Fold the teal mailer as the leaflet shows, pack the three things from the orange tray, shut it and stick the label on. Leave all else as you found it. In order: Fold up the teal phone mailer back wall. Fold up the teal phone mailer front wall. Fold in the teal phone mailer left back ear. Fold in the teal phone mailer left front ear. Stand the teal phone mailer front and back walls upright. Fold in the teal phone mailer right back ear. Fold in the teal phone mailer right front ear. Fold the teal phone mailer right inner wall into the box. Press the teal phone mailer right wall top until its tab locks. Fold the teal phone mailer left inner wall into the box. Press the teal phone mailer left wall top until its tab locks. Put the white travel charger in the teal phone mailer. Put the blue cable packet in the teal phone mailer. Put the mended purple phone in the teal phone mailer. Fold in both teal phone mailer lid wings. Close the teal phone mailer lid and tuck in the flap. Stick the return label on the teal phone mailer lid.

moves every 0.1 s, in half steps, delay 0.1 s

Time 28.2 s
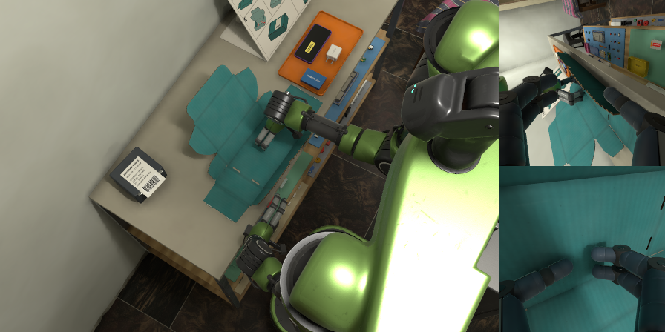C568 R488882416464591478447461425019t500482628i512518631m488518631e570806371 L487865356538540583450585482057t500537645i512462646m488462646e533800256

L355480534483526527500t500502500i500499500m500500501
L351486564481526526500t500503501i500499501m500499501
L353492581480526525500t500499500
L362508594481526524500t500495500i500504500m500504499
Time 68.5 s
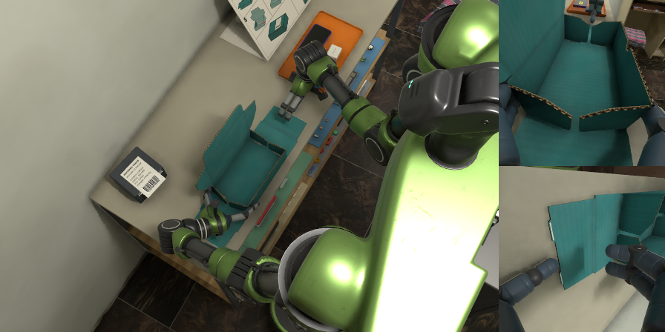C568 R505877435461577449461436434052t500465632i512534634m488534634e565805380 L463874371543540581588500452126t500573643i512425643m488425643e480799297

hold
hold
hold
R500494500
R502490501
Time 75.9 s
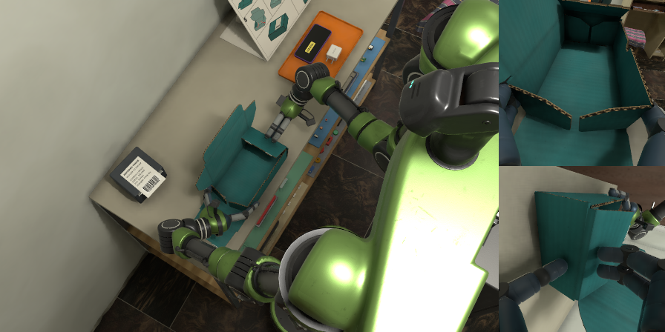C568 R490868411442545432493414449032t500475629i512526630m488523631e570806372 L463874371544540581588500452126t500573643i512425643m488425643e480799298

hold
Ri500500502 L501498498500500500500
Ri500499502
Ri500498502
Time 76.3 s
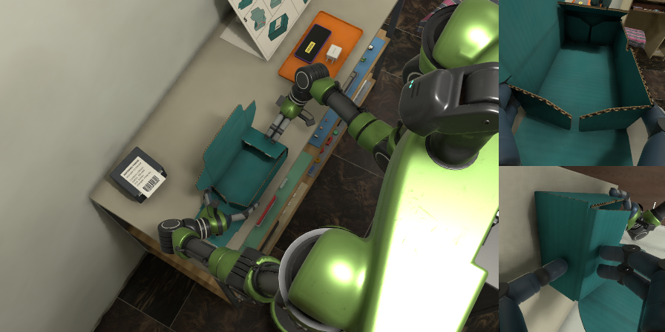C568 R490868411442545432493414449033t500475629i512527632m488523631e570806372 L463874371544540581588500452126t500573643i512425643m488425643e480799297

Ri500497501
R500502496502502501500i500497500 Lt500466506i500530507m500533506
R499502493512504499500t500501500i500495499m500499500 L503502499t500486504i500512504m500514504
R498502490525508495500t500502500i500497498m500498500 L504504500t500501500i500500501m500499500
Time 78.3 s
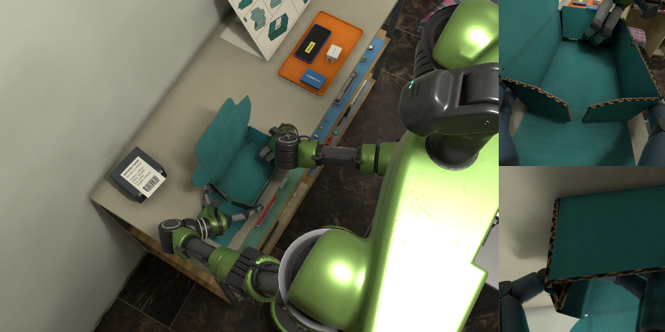C568 R488880411458588521448495415022t500481627i512521629m488518629e583805368 L463875371544541580588500452126t500587638i512414639m488414639e480798298

Ri500500501m500500501
Rt500500501i500501501
hold
Lm500502501
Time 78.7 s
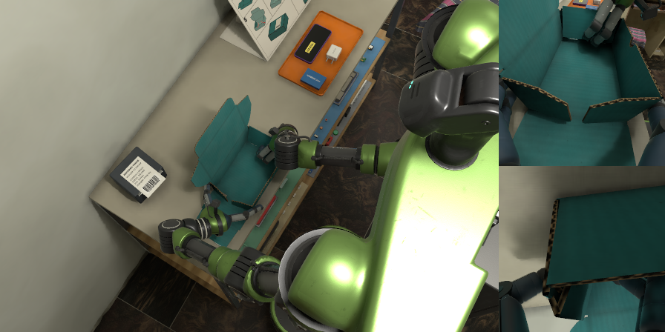C568 R488881411458588521448496415024t500480628i512522630m488519630e583805368 L463875371543541580588500452126t500586638i512414639m488414639e480798298

Lt500496502i500504502m500505502
L504496497t500493503i500506503m500507503
Lt500492504i500507503m500507503
Lt500492504i500508504m500505503
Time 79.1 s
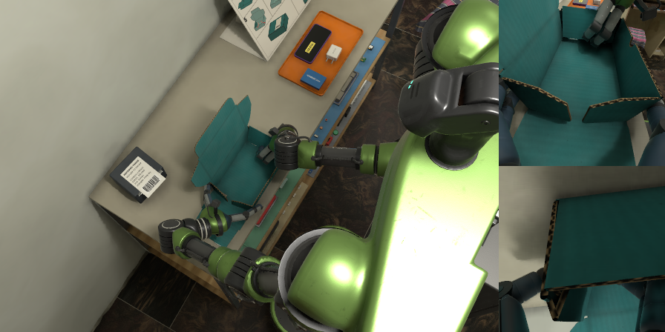C568 R488881411458588522448496415024t500479629i512522630m488519630e583805368 L463875370544541580588500452126t500583639i512415640m488419642e480799297

Rt500501500i500500501 Lt500492504i500510505m500506503
Lt500494503i500507503
Lt500497502i500503502m500503502
Lt500500501i500499500m500501501
Rt500504498i500497499m500497499 Lt500502499i500498499m500499500
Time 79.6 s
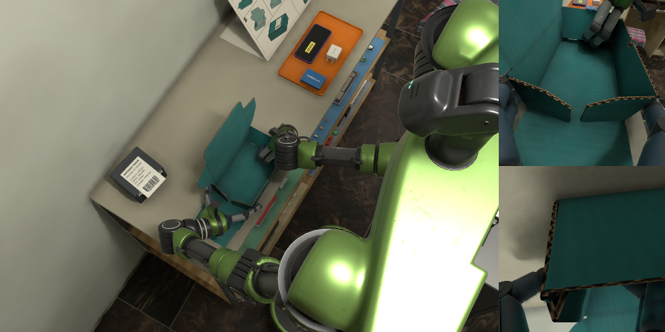C568 R488881411458588522448496415025t500479629i512523631m488519630e583805368 L463875370544541580588500452126t500582641i512419642m488420643e481799297

Rt500510494i500492497m500493497 Lt500502499i500498499
Rt500517489i500487494m500488494 Lt500502499i500498499m500499499
Rm500487493 Lt500501500i500501501m500501500
Rt500511495i500491497m500489496 Lm500501500
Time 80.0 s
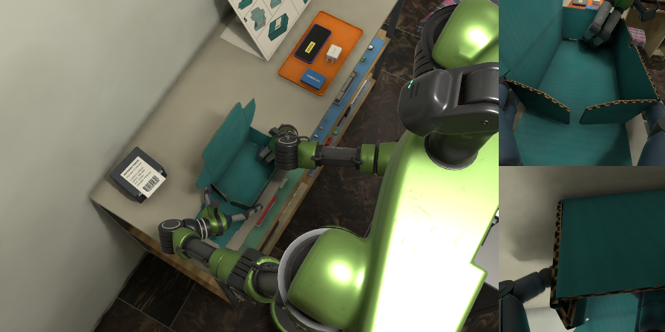C568 R488881411458588521448495415014t500486625i512517629m488516629e583805368 L463875370543541580588500452126t500585640i512416641m488418642e481799297

R500496500499500502500i500492497m500489496 Lm500501501
R500496500496498503500t500509497i500492497m500489495 L503500499
R502496501494496503500t500511494i500491495m500488493 Li500502501
R502496501492494507500
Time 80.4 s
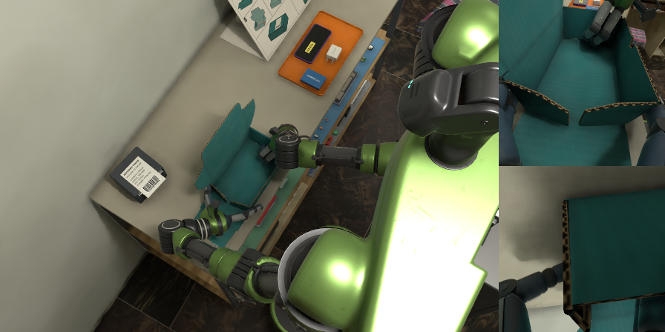C568 R488881412457588519448494415011t500487625i512515629m488514629e584805368 L463875370543541580588500453126t500585640i512416641m488418642e481799297

R504496502489494508500t500513493i500489495m500486492
R504494502489494508500t500512495 Lm500501500
R504494502490494506500m500486492
Rt500510496i500490495m500486492
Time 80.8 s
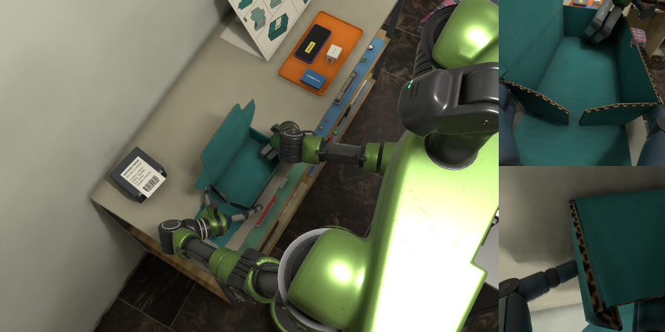C568 R488880412453587513452487413006t500490624i512514629m488513629e586804366 L463875370543541580588500453126t500585640i512416641m488418642e481799297

hold
R501500498503502499500
R501506498509506496500
R501510498514510491500
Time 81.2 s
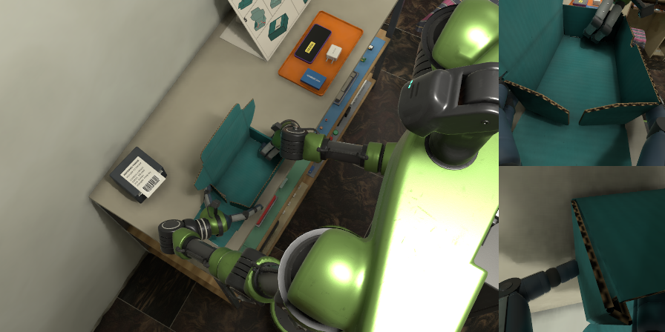C568 R488881412453587513452487413006t500490624i512513629m488512629e586804366 L463875370543541580588500452126t500585640i512416641m488418642e481799297

R500514500515510490500t500509497i500489494m500485491
R500516500515510490500t500511496m500484490
R502516501511508492500
R503514499507506495500
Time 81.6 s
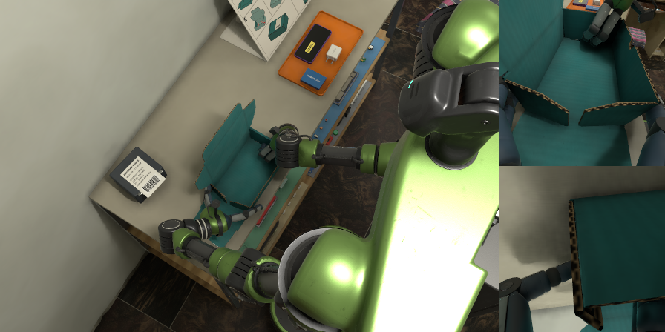C568 R488882412458588522447496415004t500490625i512512629m488511629e583805368 L463875370543541580588500452126t500585640i512416641m488418642e481799297

hold
hold
hold
hold
Rt500513492i500490495m500488494 Li500501501
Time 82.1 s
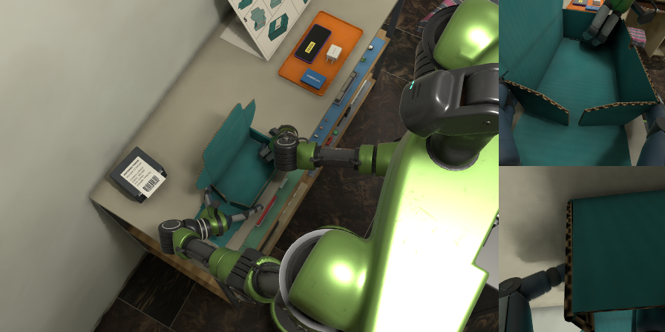C568 R488882413459588524446498416003t500491625i512511628m488511629e582805369 L463875370543541580588500452126t500585640i512416641m488417641e480798298

Li500501500m500500501
Lt500501499i500499499m500499499
Lt500503498i500498498m500497498
Lt500505497i500496497m500496497
Lt500507495i500493495m500493495
Lt500506495m500494495
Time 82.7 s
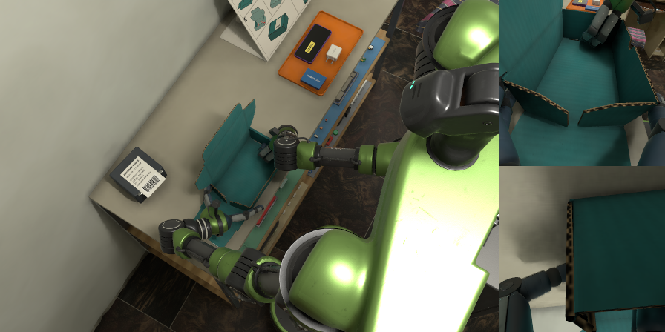C568 R488882413459588524446498416003t500491625i512511628m488511629e582805369 L463875370544541580588500452126t500589637i512412638m488413639e480799298

hold
Lm500497498
hold
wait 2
L497498489499494502500
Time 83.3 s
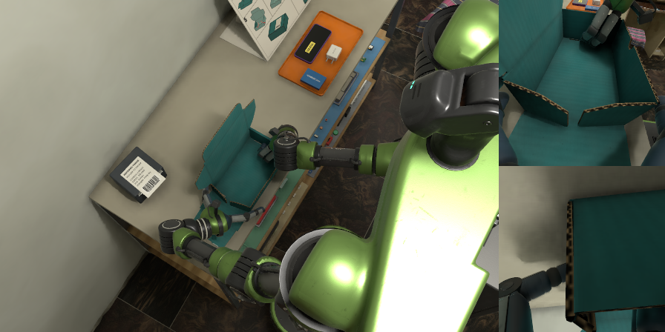C568 R488882413459588524446498416003t500491625i512511628m488511629e582805369 L463875370543541580588500452126t500593633i512408635m488408635e480799297

L488494462494484503500
L480490435489472503500
L473486415486466504500
L472484408486464506500t500499501i500501501m500501501
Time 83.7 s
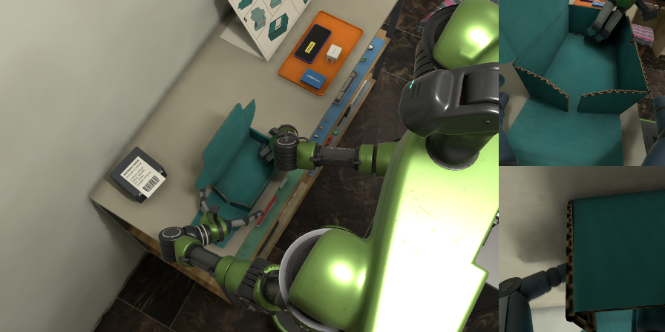C568 R488882413459588523446498416003t500491625i512511628m488511629e582805368 L460874363534545583593500463126t500593633i512408635m488408635e490803289

L470484407486464506500t500495504i500504503m500505503
L470486407486462504500i500505503
L467486408485460503500t500492505i500507504m500507504
L474482421489466508500t500499501i500501501m500500501
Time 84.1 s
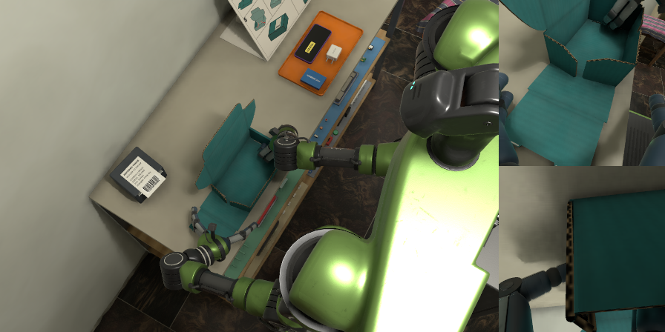C568 R488882413459588524446498416003t500491625i512511628m488511629e582805368 L455872348516553584598500482126t500588637i512413638m488413638e503805281

L487472452498484521500t500496503i500503503m500503503
L501462485506504535500t500497502i500508505m500503502
L511454508512518545500t500495503i500505503m500506504
L516452517514524550500t500490506i500510506m500511507
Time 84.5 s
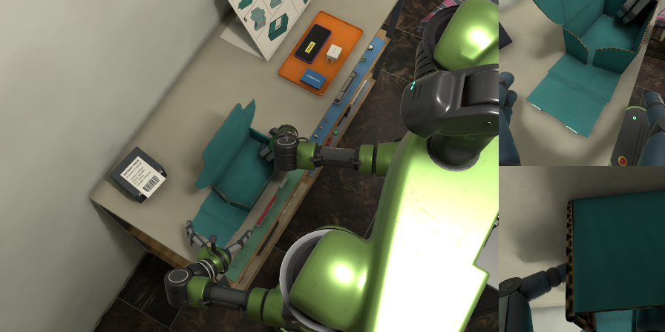C568 R488882413459588524446498416003t500491625i512511628m488511629e582805369 L454867343504553584598514486126t500584640i512418642m488416641e512806278

L517450520514528550500t500495502i500502501m500504502
L517450520516530551500t500501500i500499500m500502501
L517450520516532551500t500497502i500504502m500506502
L517450520516532551500t500492503i500510503m500510503
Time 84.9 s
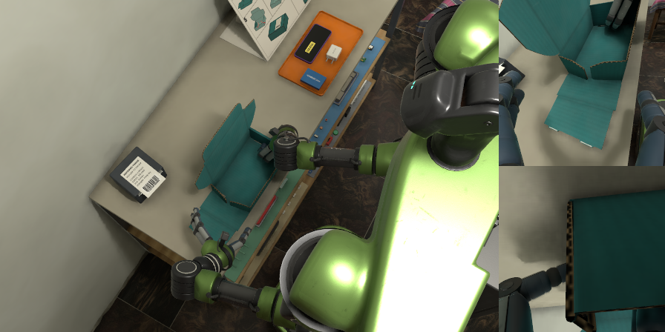C568 R488882413459588524446498416003t500491625i512511628m488511629e582805369 L456859346503548588587542474126t500580642i512421643m488422644e518805275

L517452523517534550500t500489503i500511503
L517458527517534550500t500490501i500510501m500508501
L518468534517536550500t500494500i500506500m500506500
L520478543516536551500t500490500i500511500m500511500
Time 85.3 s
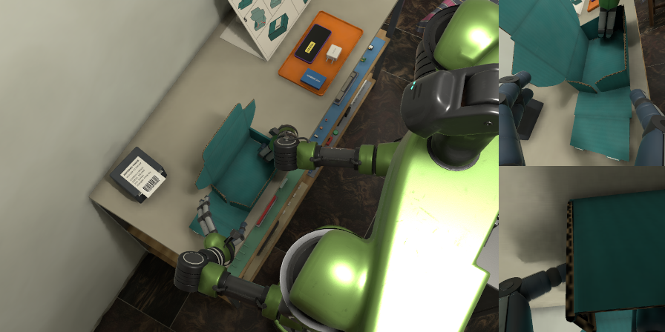C568 R488882413459588524446498416003t500491625i512511628m488511629e582805369 L459852350508541591566566464117t500568645i512434646m488433647e521805274

L520484547516536551500t500494501i500505501m500505501
L521486550516538551500t500499500i500502500m500501500
L520488551517538550500t500496500i500505500m500505500
L520486551517540550500t500489500i500512500m500511500
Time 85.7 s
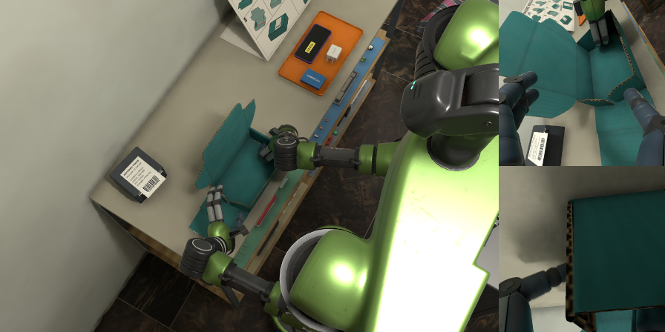C568 R488882413459588524446498416003t500491625i512511628m488511629e582805369 L462850358516537592538584460106t500563646i512440647m488439647e521805272

L520488551517540550500m500511500
L520488551514540550500t500489500i500512500m500511500
L520488551514540550500t500496500i500505500m500504500
L520486551514540550500t500491500i500505500m500509500
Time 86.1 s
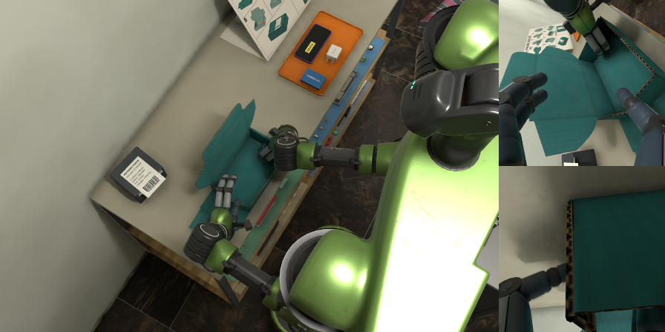C568 R488882413459588524446498416003t500491625i512511628m488511629e582805369 L466848366526535590505593463080t500550646i512453647m488452647e519805272

L522486552514542550500t500496500i500505500m500504500
L522486552514542550500t500490500i500511500m500510500
L520486551514542550500t500495500i500505500m500504500
L521490554512536545500t500487498i500509499m500510499
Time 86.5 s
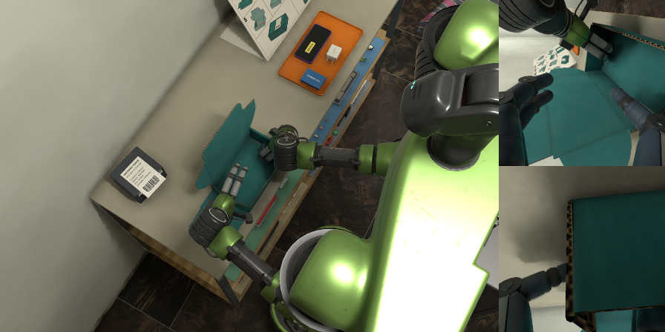C568 R488882413459588524446498416003t500491625i512511628m488511629e582805369 L469846374536537585472592472064t500542646i512461647m488459647e517805272

L522502561508526532500t500496500i500504500m500504500
L523514569t500490500i500511500m500511500
L522522573t500495500i500505500m500505500
L521526575t500493500i500510500m500510500
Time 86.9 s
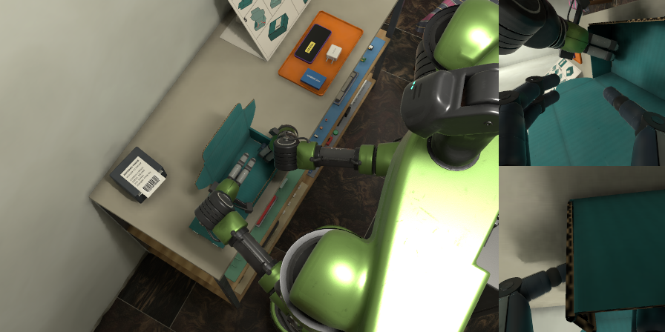C568 R488882413459588524446498416003t500491625i512511628m488511629e582805369 L473847384541539582457588480047t500532646i512469646m488468647e513806276

L521526575t500495500i500505500m500505500
L521528575t500495500i500510500m500510500
L521528575t500495500i500505500m500505500
L521526575t500495500i500505500m500505500
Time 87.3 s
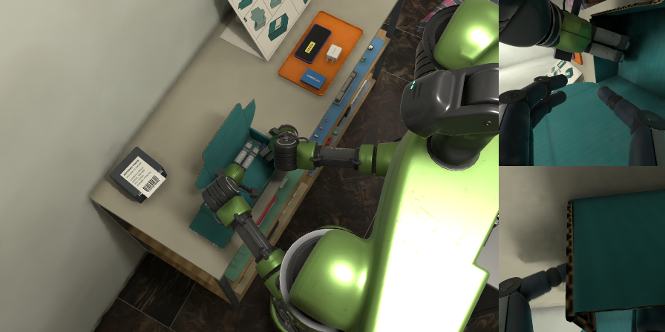C568 R488882413459588524446498416003t500491625i512511628m488511629e582805369 L476851396541539582457588480033t500526645i512477646m488476647e508806282

L522526573t500495500i500505500m500505500
L525524572t500495500m500505500
L527522569t500495500i500504500
L527522560t500492497i500506498m500506498
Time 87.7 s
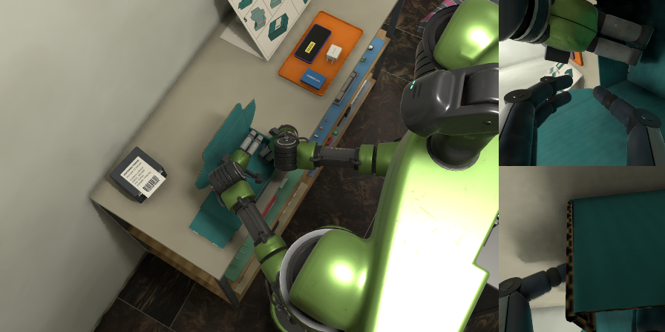C568 R488882413459588524446498416003t500491625i512511628m488511629e582805369 L480855407541539582457588480022t500520645i512482646m488481647e504805290

L525522552t500499500i500501500m500501500
L521522541t500496499i500503499m500504499
L514524525t500502502i500498501m500499501
L507522513t500501501
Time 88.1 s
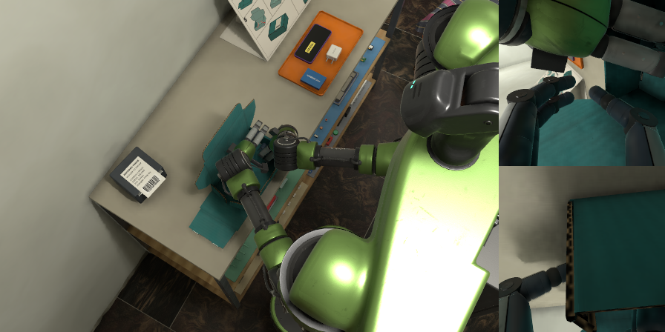C568 R488882413459588524446498416003t500491625i512511628m488511629e582805369 L483859415541539582457588480015t500516645i512484646m488484646e503804295

L503516504
L500508500
hold
hold
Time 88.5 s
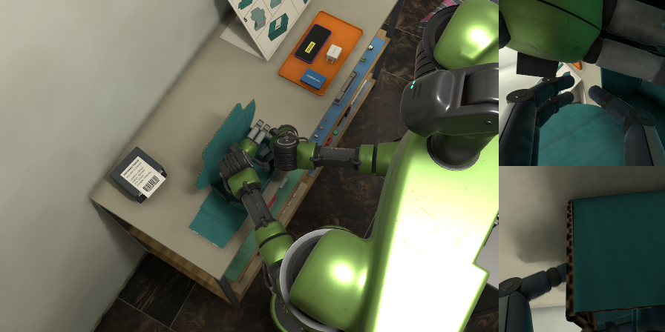C568 R488882413459588524446498416003t500491625i512511628m488511629e582805369 L483861415541539583457588480016t500516645i512483646m488483647e502804296

Lt500503501
hold
L500504500t500504501
L500510500
L500514500t500505501
L501520498
L501522498t500508502
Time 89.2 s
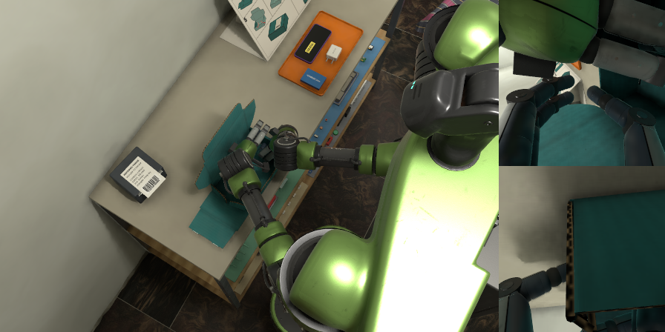C568 R488882413459588524446498416003t500491625i512511628m488511629e582805369 L483861415541539583457588480014t500514644i512483646m488483647e502803297

L503524499500500500500t500510503
L503524499t500513504
L504526497t500516506
L505526498t500519507
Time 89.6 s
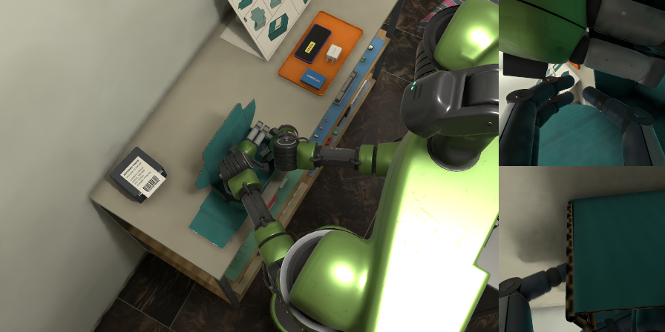C568 R488882413459588524446498416003t500491625i512511628m488511629e582805369 L483863415540539583456588480008t500508641i512483646m488483647e502803297

L505526498t500522507
L505528498t500526508
L505528498t500530508
L505530498t500533509
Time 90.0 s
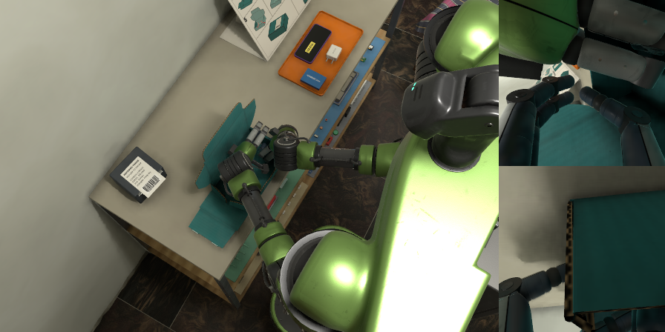C568 R488882413459588524446498416003t500491625i512511628m488511629e581805369 L483864415540538583456588481005t500505640i512483646m488483647e502803297

Lt500536509
Lt500539509
Lt500542509
Lt500544508
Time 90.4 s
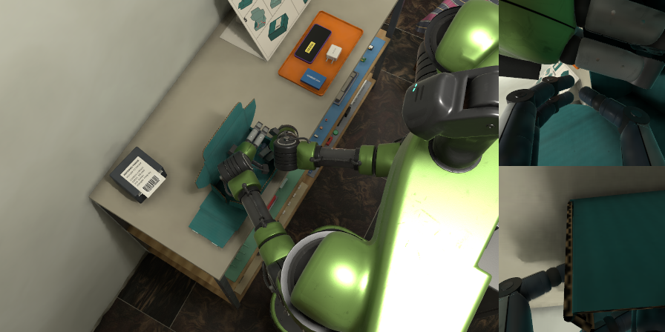C568 R489882413459588524446498416003t500491625i512511628m488511629e581805369 L482864415540538583456588481005t500505640i512483646m488483647e502803297

Lt500546508
hold
hold
L507532499
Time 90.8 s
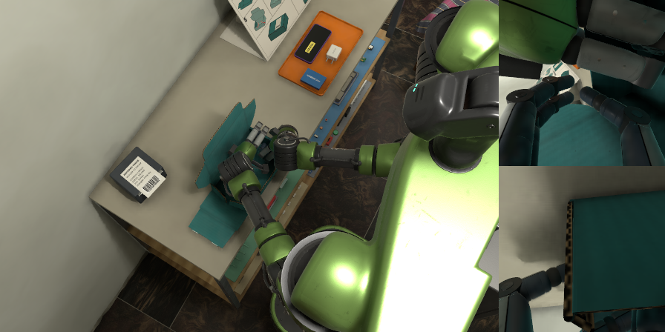C568 R489882413459588524446498416003t500491625i512511628m488511629e581805369 L483863415540538584456588481006t500506641i512483646m488483647e502803297

L507534499
L507536499
hold
L506536497
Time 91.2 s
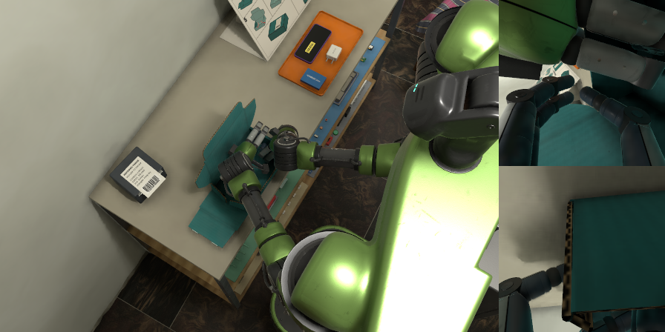C568 R489882413459588524446498416003t500491625i512511628m488511629e581805369 L483864416540538584456588481006t500506641i512483646m488483647e502803297

hold
hold
Rm500487492
L507536499
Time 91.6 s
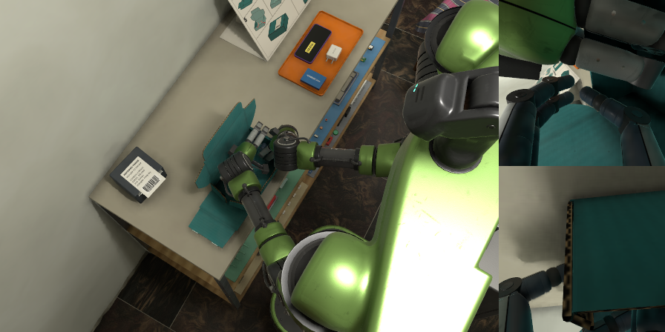C568 R489882412459588524446498416003t500491625i512511628m488511629e581805369 L483864415540538584456588481006t500506641i512483646m488483647e502803297

hold
hold
L506538497
hold
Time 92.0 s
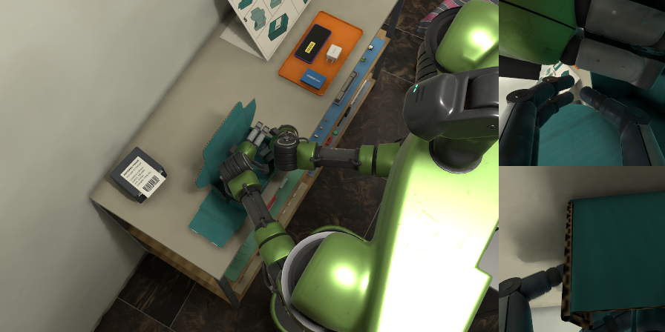C568 R489882413459588524446498416003t500491625i512511628m488511629e581805369 L483864416540538584456588481006t500506641i512483646m488483647e502803298

hold
R501510498
R501508498
R501512498
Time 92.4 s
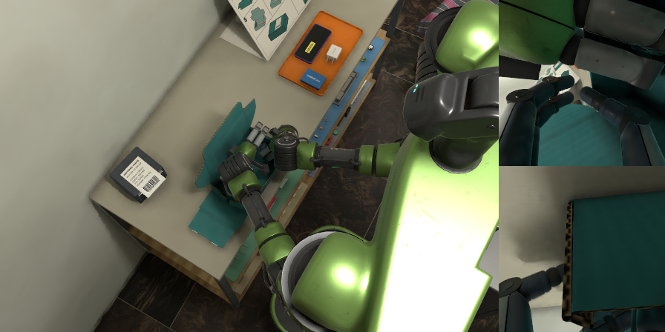C568 R489882412459588524446498416004t500491625i512511628m488511630e581805369 L483864415540537584456588481006t500506641i512483646m488483647e502803297

R501516498
hold
hold
L507536499
hold
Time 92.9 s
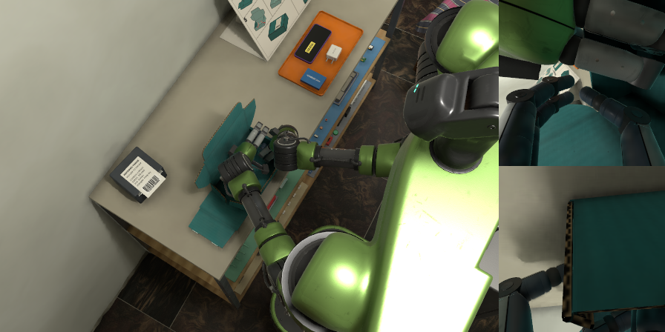C568 R489882412459588524446498416003t500491625i512511628m488511630e581805369 L483864415540537584456588481006t500506641i512483646m488483647e502803298

hold
hold
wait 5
L505538498
hold
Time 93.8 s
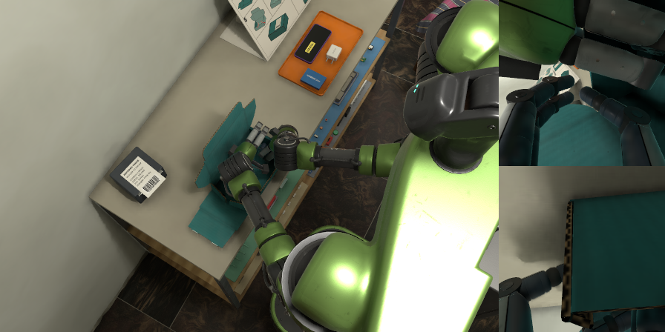C568 R489882412459588524446497416003t500490625i512511628m488511630e581805369 L483864416540538584456588481006t500506641i512483646m488483647e502803298

hold
L507536499
hold
hold
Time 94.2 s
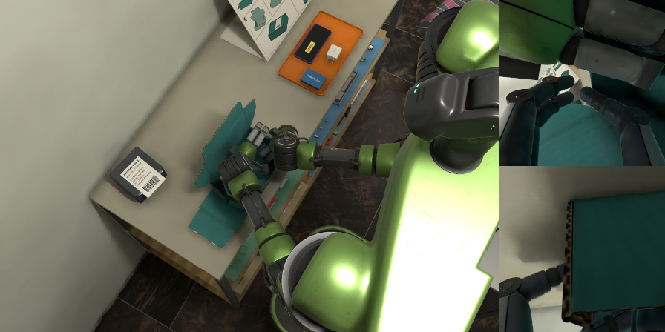C568 R489882412459588524446498416003t500490625i512511628m488511630e581805369 L483864416540538584456588481006t500506641i512483646m488483647e502803298

hold
hold
L506538497
hold
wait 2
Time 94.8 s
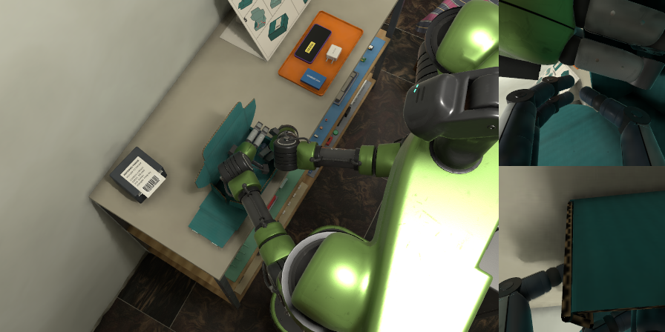C568 R489882412459588524446497416003t500491625i512511628m488511630e581805369 L483864415540538584456588481006t500506640i512483646m488483647e502803298

L504508502
L509510500492502498500
L508502498492502498500
L506496494t500544505i500497500m500497500
